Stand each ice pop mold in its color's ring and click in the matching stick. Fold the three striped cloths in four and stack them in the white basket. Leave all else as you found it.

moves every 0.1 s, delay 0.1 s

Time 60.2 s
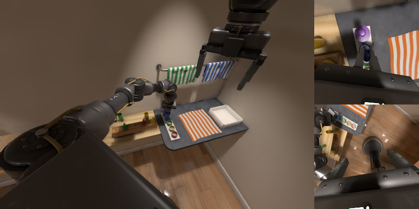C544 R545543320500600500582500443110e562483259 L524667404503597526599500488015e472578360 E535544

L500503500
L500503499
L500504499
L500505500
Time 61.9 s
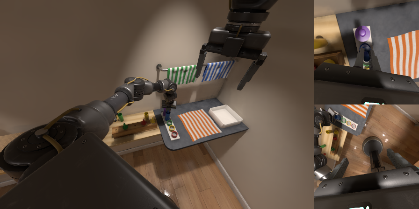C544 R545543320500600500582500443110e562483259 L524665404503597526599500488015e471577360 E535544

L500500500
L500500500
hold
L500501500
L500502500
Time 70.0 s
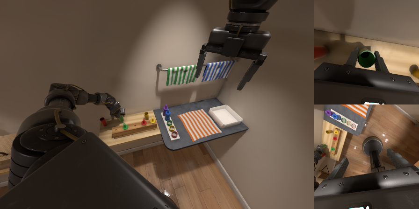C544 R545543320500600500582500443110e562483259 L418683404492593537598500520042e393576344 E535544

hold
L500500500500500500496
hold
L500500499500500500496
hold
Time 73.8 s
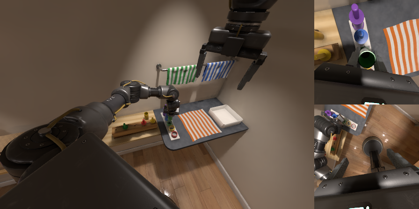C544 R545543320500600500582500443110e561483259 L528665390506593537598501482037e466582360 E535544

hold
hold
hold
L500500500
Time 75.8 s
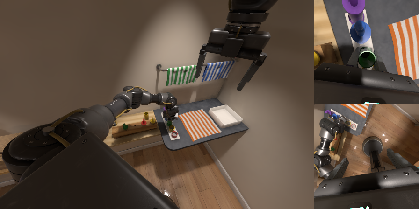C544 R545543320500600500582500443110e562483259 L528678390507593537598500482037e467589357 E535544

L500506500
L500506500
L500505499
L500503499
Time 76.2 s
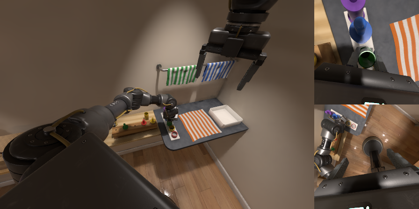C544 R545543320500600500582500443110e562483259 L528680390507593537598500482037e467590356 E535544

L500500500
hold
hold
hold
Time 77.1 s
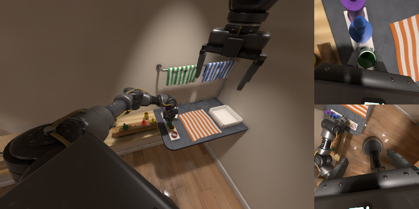C544 R545543320500600500582500443110e562483259 L528680390507593537598500482042e467590356 E535544

hold
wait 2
L500488500
L500475500
L501460501
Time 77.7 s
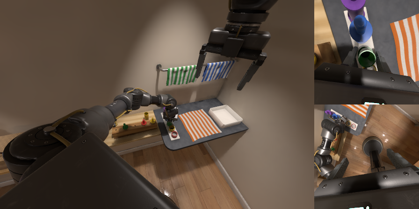C544 R545543320500600500582500443110e562483259 L528679390507593537598500482051e467590357 E535544

L498453500499500500503
L491455497498500500500
L479466494497500501496e479480509
L465481491495501501496e467485508
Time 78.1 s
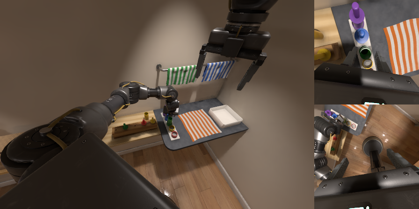C544 R545543320500600500582500443110e562483259 L526662390507593536598499481053e463582360 E535544

L453492489493502502500e456486507
L446498487492503502497e452485505
L445499487492503502500e451484502
L446500487494502501500e450488498
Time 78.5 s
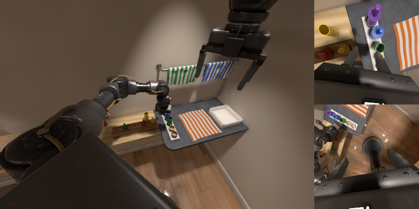C544 R545543320500600500582500443110e562483259 L510657386506596529598500479049e448575363 E535544

L446501487e448493494
L445502488e448494491
L445502490499500500497e447496487
L445502490500500500507e448495484
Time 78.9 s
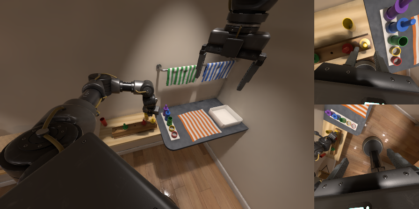C544 R545543320500600500582500443110e562483259 L489657381506597524597500477044e427572361 E535544

L446502490
L447502490
L448501490
L447501490
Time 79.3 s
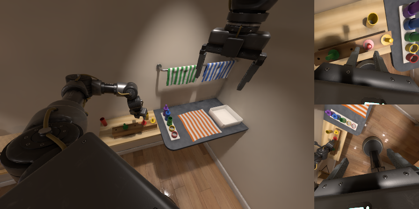C544 R545543320500600500582500443110e562483259 L467658378506597524597500477041e407570354 E535544

L447501490499500500497
L447503490
L452505491
L467510494
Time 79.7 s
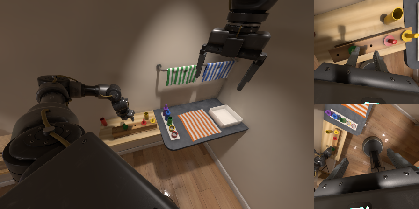C544 R545543320500600500582500443110e562483259 L446659374506597523597499477037e389565343 E535544

L485515497
L497512499
hold
hold
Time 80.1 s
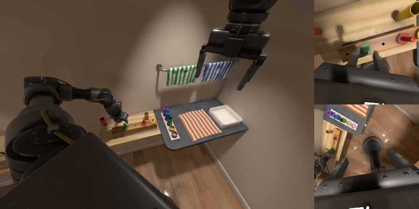C544 R545543320500600500582500443110e562483259 L437663372506597523597499477038e383564339 E535544

L500500499
hold
L500503500
L500508500
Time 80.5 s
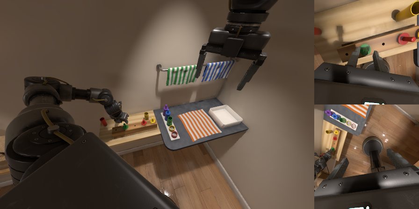C544 R545543320500600500582500443110e562483259 L437664372506597523597499477038e383564339 E535544

L500516500501500500497
L500522500501500501507
L500523499
L500518499
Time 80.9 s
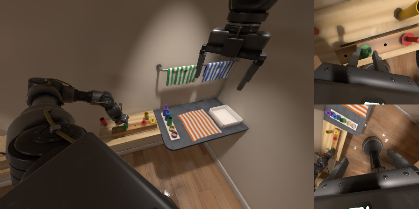C544 R545543320500600500582500443110e562483259 L437669372506597524597500477035e384566340 E535544

L500511499
hold
L500501500
hold
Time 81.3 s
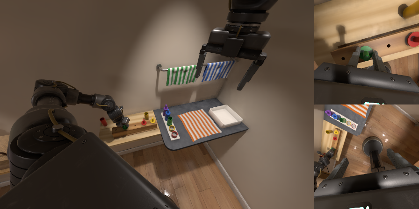C544 R545543320500600500582500443110e562483259 L437675372505597524597500477035e386569340 E535544

hold
L500499500500500500465
hold
hold
hold
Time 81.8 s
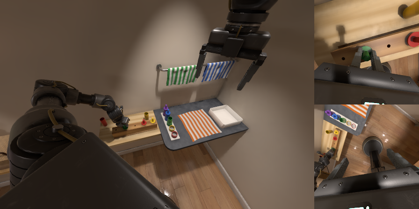C544 R545543320500600500582500443110e562483259 L437675372505597524597500477018e386569340 E535544

hold
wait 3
L500491499
L500480499
L500468500
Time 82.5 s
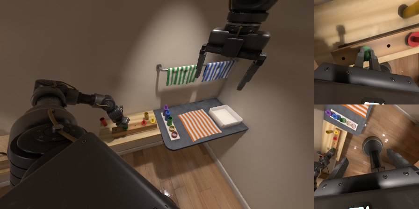C544 R545543320500600500582500443110e562483259 L437674372505597524597500477015e386568340 E535544

L501461500
L501456500
L502457499
L509465497
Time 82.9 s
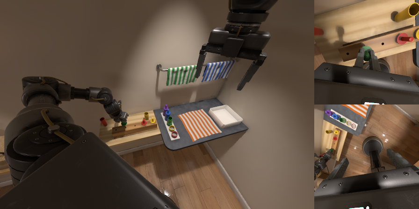C544 R545543320500600500582500443110e562483259 L437659372506597524597500477015e382563338 E535544

L519475495
L531486493e520503519
L538494493e528506525
L543498497
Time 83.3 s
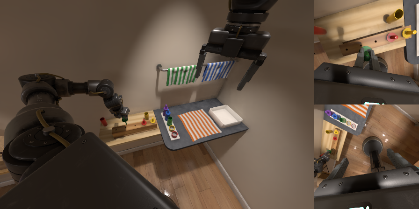C544 R545543320500600500582500443110e562483259 L444648370506597524597500477015e385561340 E535544

L543500503
L543499508
L542500510e540501525
L543500511e544493525
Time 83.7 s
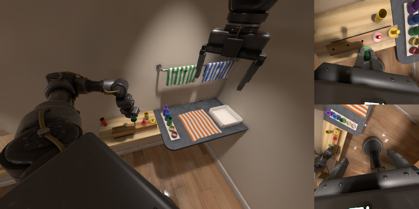C544 R545543320500600500582500443110e562483259 L460648371505597524597500477015e399565351 E535544

L543500511e544489523
L543499511e545491519
L543499511e544493516
L543499511e544497513
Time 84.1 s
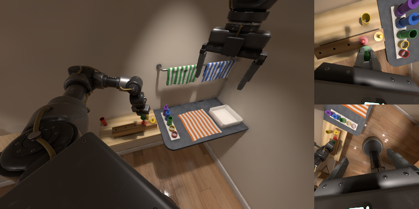C544 R545543320500600500582500443110e562483259 L477648375505597524597500477015e417562360 E535544

L543500511e542499511
L543499512
L542500511
L542499511
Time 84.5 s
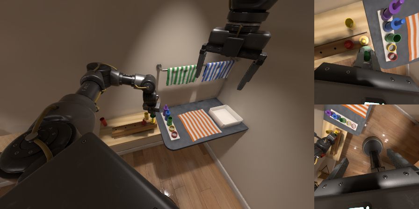C544 R545543320500600500582500443110e562483259 L495647380505597524597501477015e434561364 E535544

L542499511
L543499512
L543500513
L541501512
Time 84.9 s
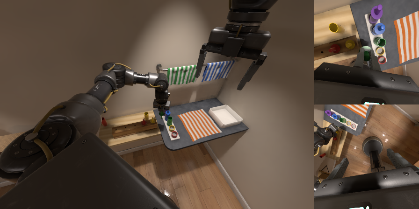C544 R545543320500600500582500443110e561483259 L511647384505597524597501477015e451561365 E535544

L538504511
L527515508
L516525505
L505528502
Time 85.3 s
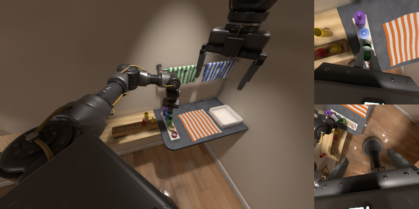C544 R545543320500600500582500443110e561483259 L526650389505597523597501477015e466564363 E535544

L501522501
L499512500
hold
L500500499
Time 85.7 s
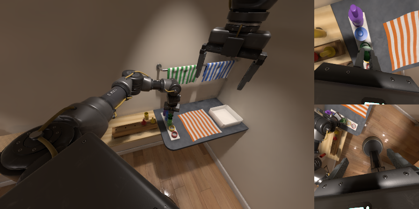C544 R545543320500600500582500443110e562483259 L528659389505597524597500477015e469569362 E535544

hold
hold
L500503500
L500506500
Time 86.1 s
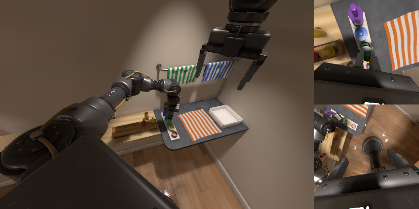C544 R545543320500600500582500443110e561483259 L528659389505597524597500477015e469569362 E535544

L500510500
L500512500
L500511500
L500508500
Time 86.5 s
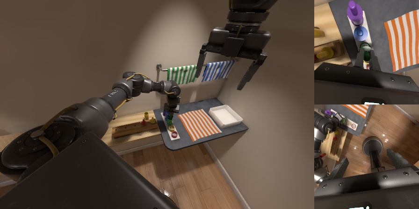C544 R545543320500600500582500443110e562483259 L528662389505597524597500477015e469572362 E535544

hold
hold
hold
hold
L500500500
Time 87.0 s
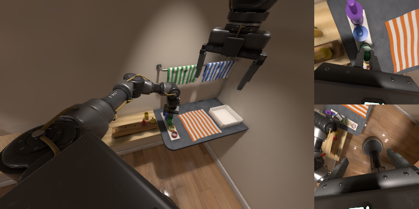C544 R545543320500600500582500443110e562483259 L528665389505597524597500477015e470573361 E535544

L500501500
L500503500
L500503499
L500503499
L500503500
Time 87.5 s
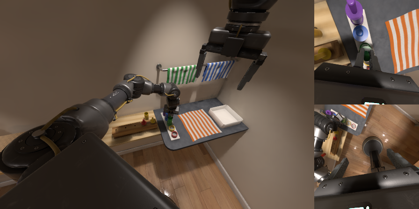C544 R545543320500600500582500443110e562483259 L528665389505597524597500477015e470574361 E535544

L500503500
L500503500
L500503500
L500503500
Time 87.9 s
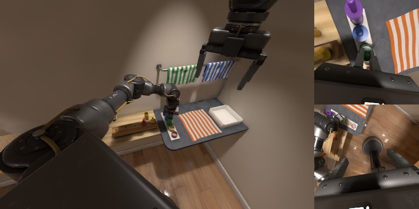C544 R545543320500600500582500443110e562483259 L528667389505597524597500477015e470574361 E535544

L500503499
L500504499
L500505500
L500506500
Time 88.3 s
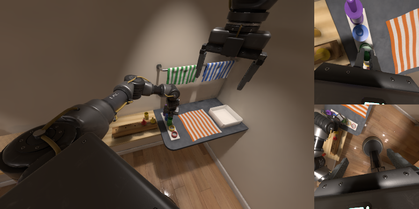C544 R545543320500600500582500443110e562483259 L528667389505597524597500477015e470575361 E535544

L500507500
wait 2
L500505500
L500502500
L500499500
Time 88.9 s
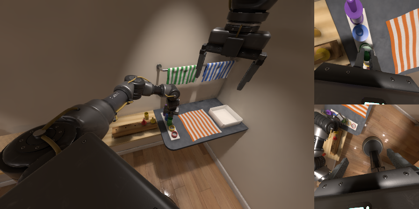C544 R545543320500600500582500443110e562483260 L528667390505597524597500477015e470575361 E535544

L500496500
L500493500
L500492500
hold
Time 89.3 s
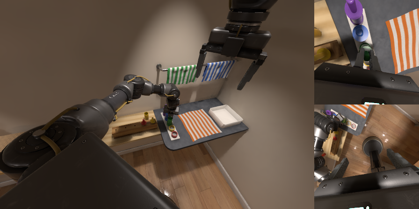C544 R545543320500600500582500443110e561483259 L528666389505597524597500477015e470574361 E535544

hold
L500500500
hold
hold
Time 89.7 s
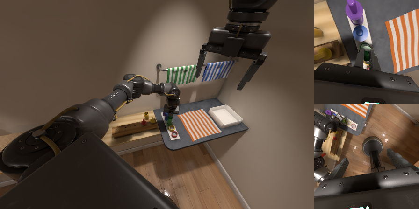C544 R545543320500600500582500443110e561483259 L528665389505597524597500477015e470574361 E535544

hold
L500500499
L500502500
L500504500
L500505500
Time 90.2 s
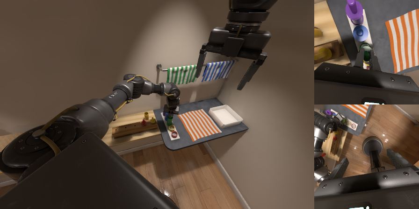C544 R545543320500600500582500443110e562483259 L528665389505597524597500477015e470574361 E535544

L500504500
L500502500
L500501499
hold
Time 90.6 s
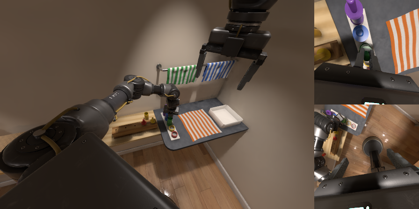C544 R545543320500600500582500443110e562483259 L528667389505597524597500477015e470575361 E535544

hold
hold
L500500500500500500521
hold
hold
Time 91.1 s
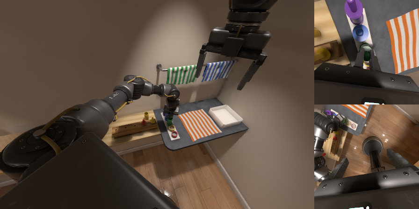C544 R545543320500600500582500443110e562483259 L528667389505597524597500477015e470575361 E535544

hold
hold
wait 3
L500489500
L500477500e496484504
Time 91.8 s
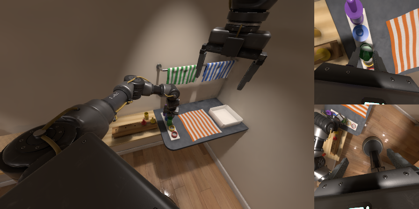C544 R545543320500600500582500443110e562483259 L528667389505597524597500477036e470575361 E535544

L497467501e493477506
L492466500500498500506
L483473501501492500500
L475484503503487500511
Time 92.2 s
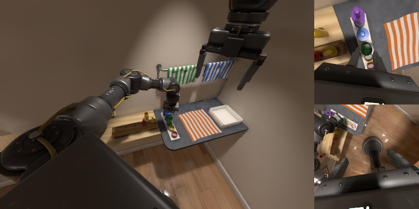C544 R545543320500600500582500443110e562483259 L526655389505597524598500479037e467568363 E535544

L470494503503485500500
L472497503503486500500e478509501
L470499505502487500505e474525498
L465502508502489500500e469531496
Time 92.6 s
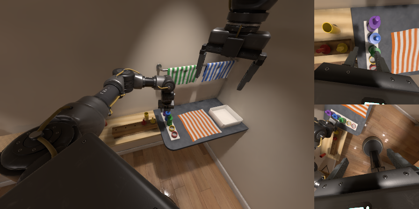C544 R545543320500600500582500443110e562483259 L515652391500596529600500499052e459568364 E535544

L459504512502492500503e465516498
L456506515e462496500
L455507517501499500503e464486501
L455508518500500500500
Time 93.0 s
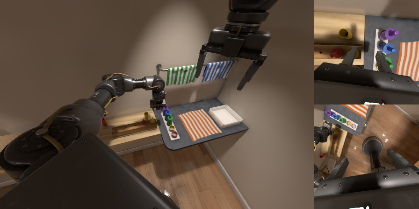C544 R545543320500600500582500443110e562483259 L499654396498595531600500508058e445574363 E535544

L456509518500500500504
L457510518
L463517515
L475527510
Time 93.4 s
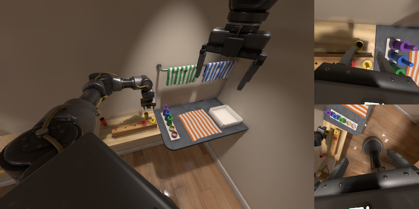C544 R545543320500600500582500443110e562483259 L481657403498595531600500508062e431572362 E535544

L487532505
L495529502
L500519501
L501509500
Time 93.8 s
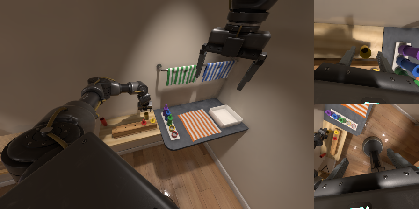C544 R545543320500600500582500443110e562483259 L476669405498595531600500508062e427577360 E535544

hold
hold
hold
L500504500
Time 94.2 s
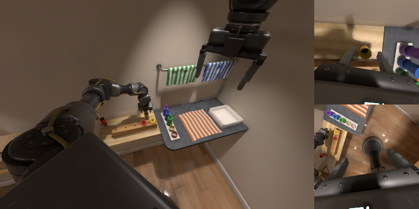C544 R545543320500600500582500443110e562483259 L476670405498595531600500508062e428578360 E535544

L500509500500500500503
L500516499e506505500
L501519499500500500497
L500521500
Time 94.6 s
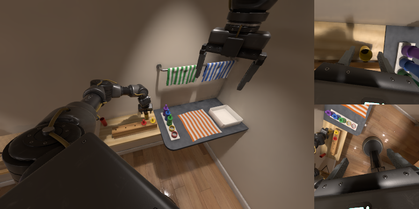C544 R545543320500600500582500443110e562483259 L476675405498595531600500508065e429580360 E535544

L500521499500499500493
L500517500
L500512500500500500500
hold
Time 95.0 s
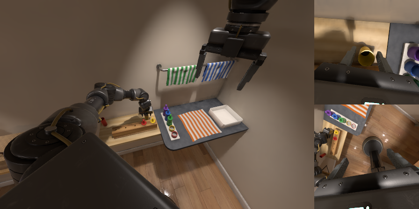C544 R545543320500600500582500443110e562483259 L476683405497595531600500509058e431584359 E535544

L500502499
L500500499
hold
hold
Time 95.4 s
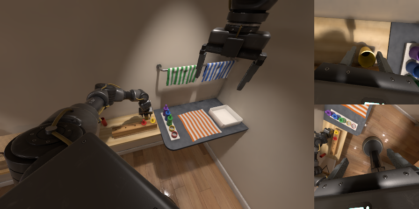C544 R545543320500600500582500443110e562483259 L476684405497595531600500508058e432585359 E535544

L500500500500500500496
hold
hold
L500499500500500500496
hold
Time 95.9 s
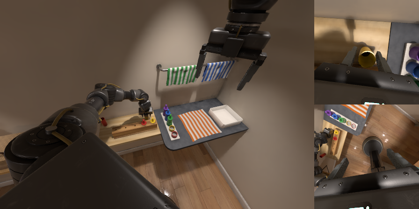C544 R545543320500600500582500443110e562483259 L476684405497595531600500508049e432585359 E535544

L501499500500500500496
hold
L500500500500500500496
hold
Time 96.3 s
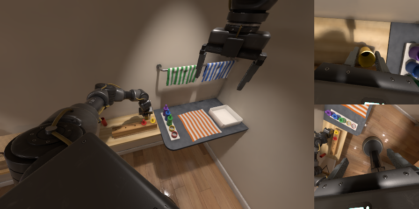C544 R545543320500600500582500443110e562483259 L476683405497595531600500508041e432585359 E535544

L500500499500500500496
hold
L500500500500500500496
L500500500
